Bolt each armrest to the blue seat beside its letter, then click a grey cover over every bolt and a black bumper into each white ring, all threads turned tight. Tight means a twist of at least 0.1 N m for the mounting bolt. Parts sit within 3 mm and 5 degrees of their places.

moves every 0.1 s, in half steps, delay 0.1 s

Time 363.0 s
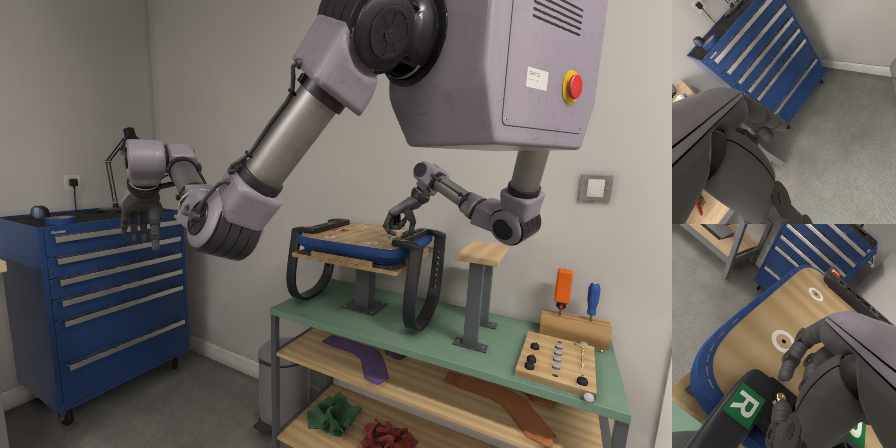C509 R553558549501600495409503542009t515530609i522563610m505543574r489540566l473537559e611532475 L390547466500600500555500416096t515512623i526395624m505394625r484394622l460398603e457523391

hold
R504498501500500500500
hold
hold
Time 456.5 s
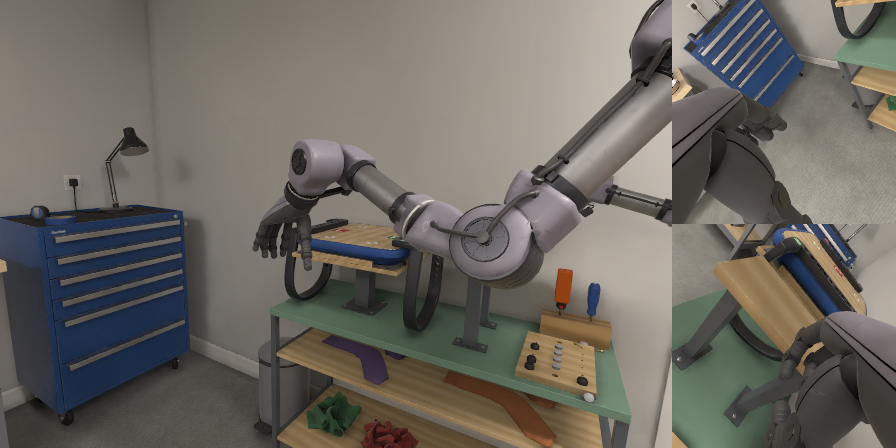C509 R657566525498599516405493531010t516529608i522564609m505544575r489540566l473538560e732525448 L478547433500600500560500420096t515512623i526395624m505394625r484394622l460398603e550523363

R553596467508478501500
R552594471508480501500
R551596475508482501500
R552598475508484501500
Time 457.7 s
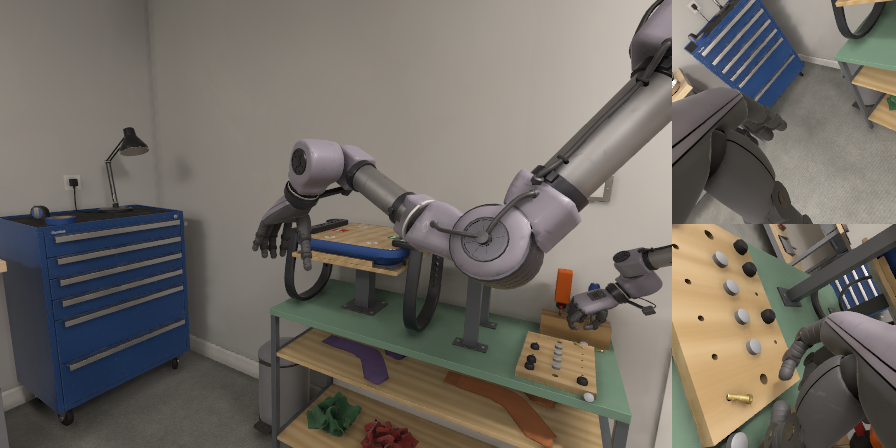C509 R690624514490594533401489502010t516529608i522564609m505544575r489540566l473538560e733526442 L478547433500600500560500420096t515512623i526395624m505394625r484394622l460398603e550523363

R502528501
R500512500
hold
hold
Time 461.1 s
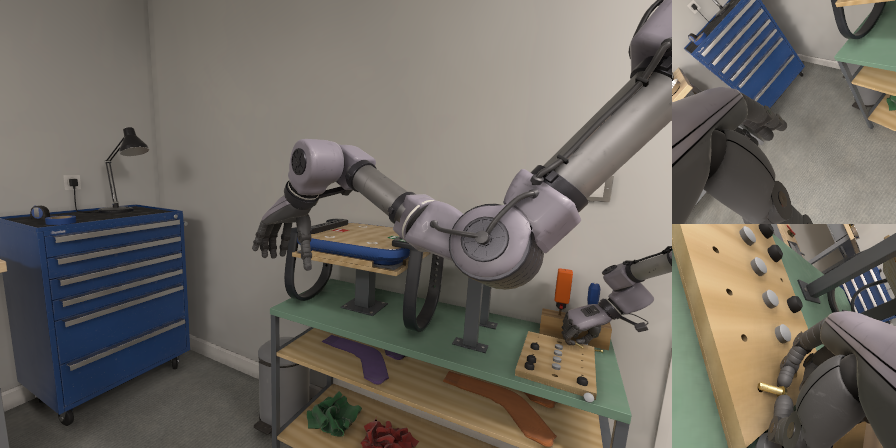C509 R686634515489594532401490497000t515534608i522555609m505544570r489540562l473538557e721530449 L478547433500600500560500420096t515512623i526395624m505394625r484394622l460398603e550523363

Rm500500497r500501498l500500498
hold
R501500498
R501496498
R500488500t500502500i500498500r500500499l500501499
R500482500
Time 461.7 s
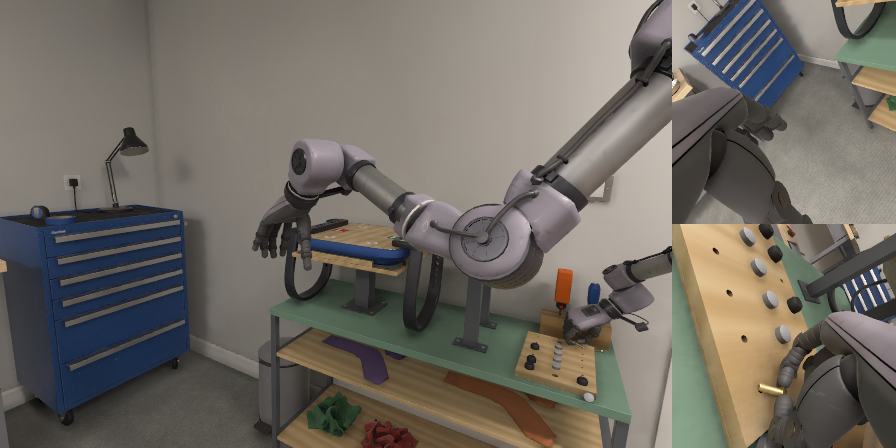C509 R686633515489594532401490497000t515534608i522555609m505544568r488541561l473538555e722530448 L478547433500600500560500420096t515512623i526395624m505394625r484394622l460398603e550523363

R502476501i500498499
R501474503t501503499
R499472502
R498472499
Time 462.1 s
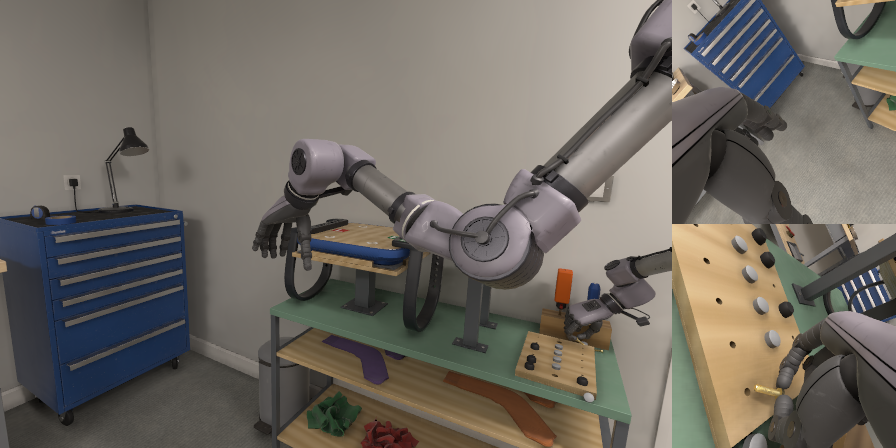C509 R686628515489594532401490497000t515535608i522555609m505544568r488541560l473539554e727529445 L478547433500600500560500420096t515512623i526395624m505394625r484394622l460398603e550523363

R500474500
R500484500
hold
hold
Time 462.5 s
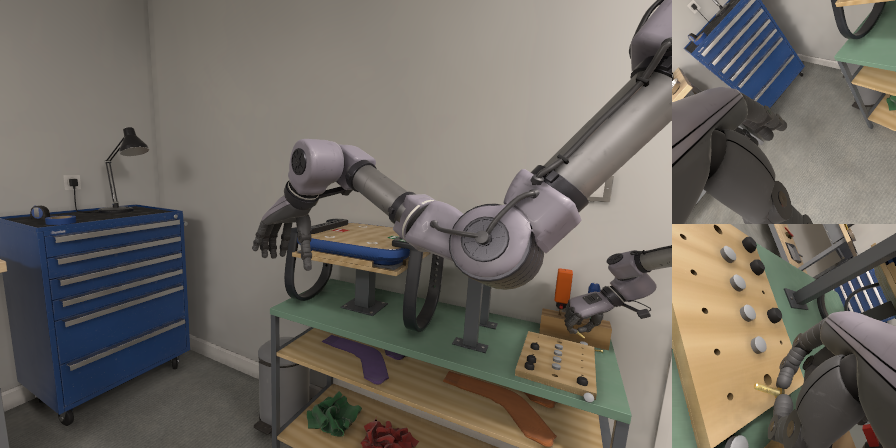C509 R686624515489594532401490497000t516535608i522555610m505544568r488541560l473539554e731527444 L478547433500600500560500420096t515512623i526395624m505394625r484394622l460398603e550523363

hold
hold
R501498496500504496500
R503496493501508492500
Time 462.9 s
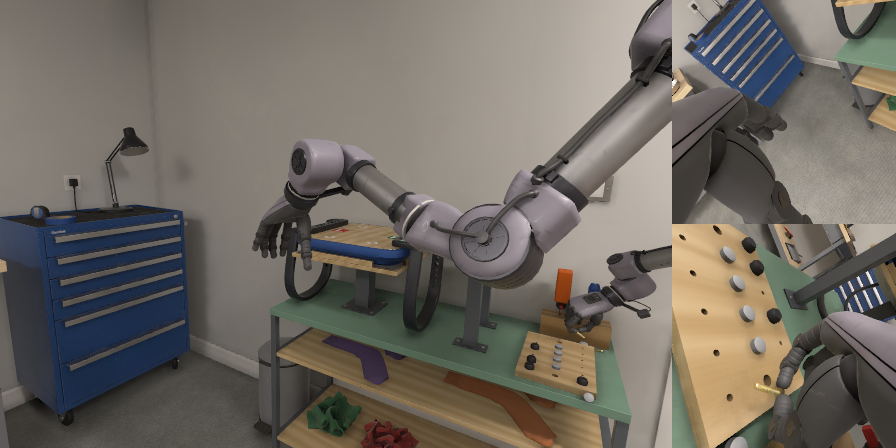C509 R686624515491594533400491498000t516535608i522555610m505544568r488541560l473539554e731527443 L478547433500600500560500420096t515512623i526395624m505394625r484394622l460398603e550523363

R505492487503514486500
R508486484505520482500
R509482482506524483500
R511480483508524484500
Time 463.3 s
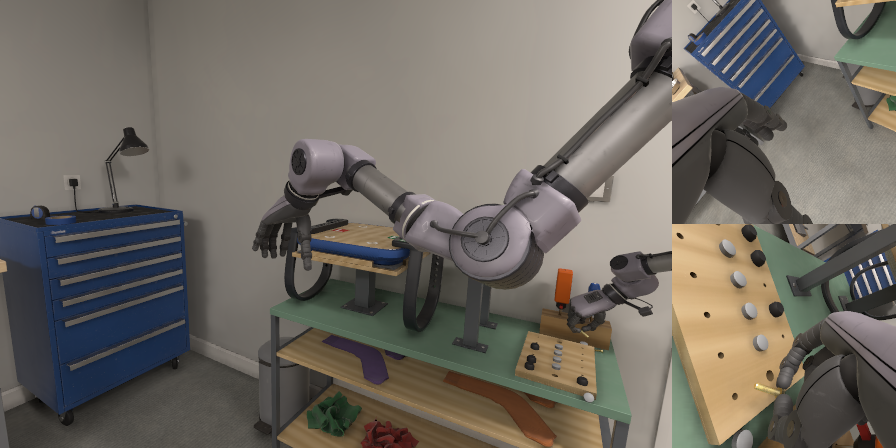C509 R688621512505593535401501511000t516535608i522555610m505544568r488541560l473539554e733528433 L478547433500600500560500420096t515512623i526395624m505394625r484394622l460398603e550523363

R515480484508524484500
R517478485508526484500
R519478484511526483500
R519478484513526484500t500503499i500496498
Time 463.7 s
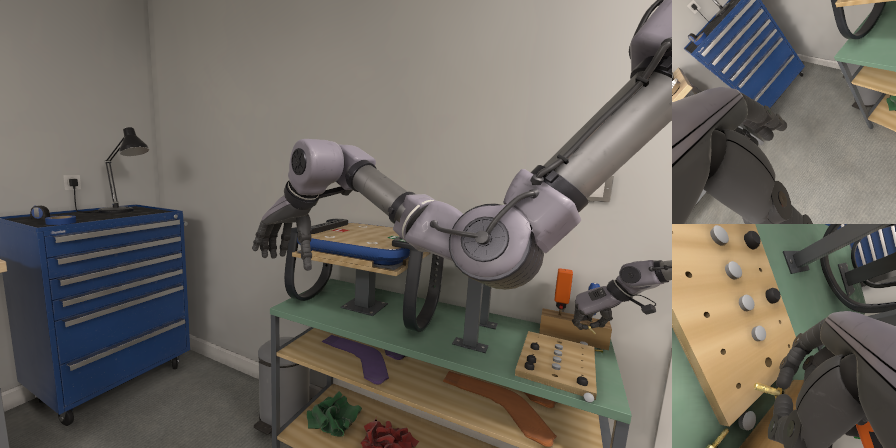C509 R692616508522590538405511528000t516535608i522555610m505544568r488541560l473539554e733529421 L478547433500600500560500420096t515512623i526395624m505394625r484394622l460398603e550523363

R519476484514528482500
R520476482514528482500
R522476483515528482500t500503499
R522476481517530483500
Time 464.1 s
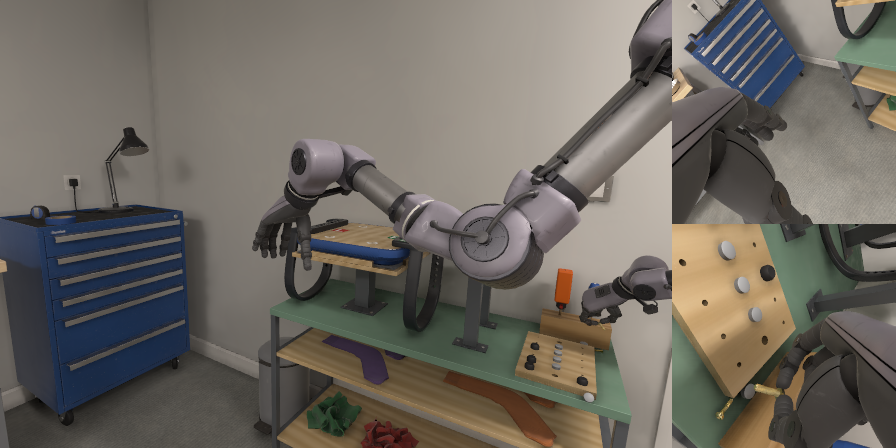C509 R697611505541582540415519548000t515535608i522554609m505544568r488541560l473539554e731530411 L478546433500600500560500420096t515512623i526395624m505394625r484394622l460398603e550523363

R522476481519530484500
R522478481521528485500
R519482484520524486500
R516486487517520489500
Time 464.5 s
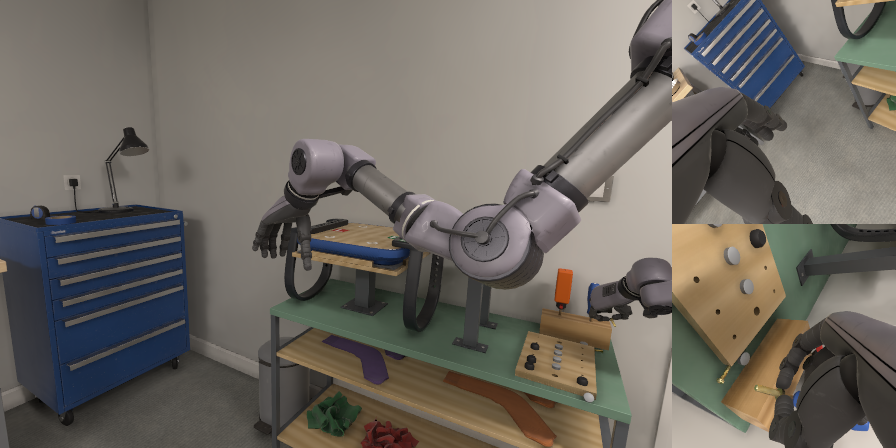C509 R702606501557571540428519567000t515535608i522554609m505544568r488541560l473539554e729530404 L478547433500600500560500420096t515512623i526395624m505394625r484394622l460398603e550523363

R509492493511510494500
R503498499
hold
hold
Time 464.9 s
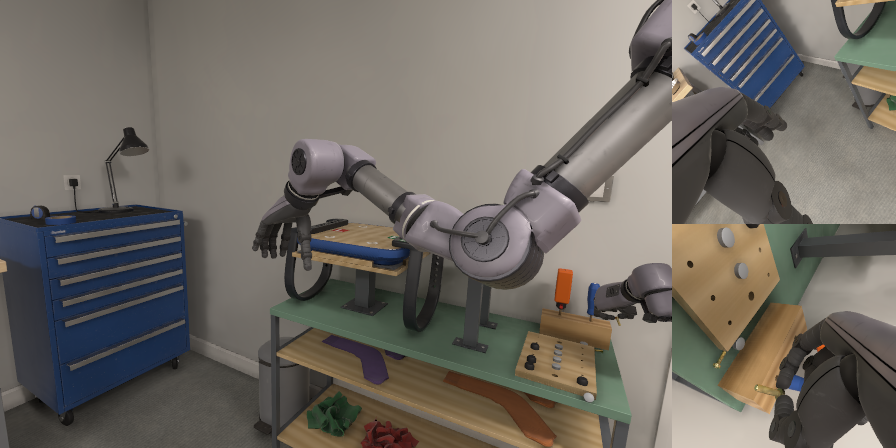C509 R704605500561568541432518571000t515535608i522554609m505544568r488541560l473539554e728530403 L478547433500600500560500420096t515512623i526395624m505394625r484394622l460398603e550523363

R500500500 B500501501
B499506505
B496512511
B495514513
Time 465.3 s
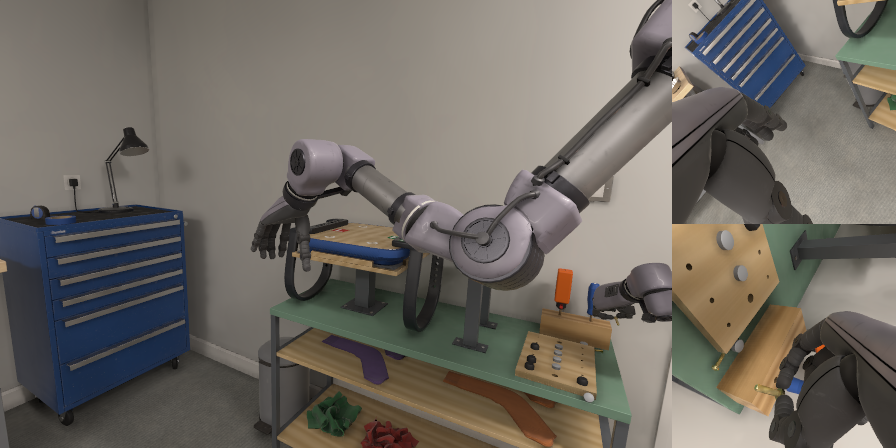C509 R701605499560568542431518570000t515535608i522554609m505544568r488541560l473539554e727530402 L476547429500600500562500421096t515512623i526395624m505394625r484394622l460398603e549523359

hold
hold
hold
hold
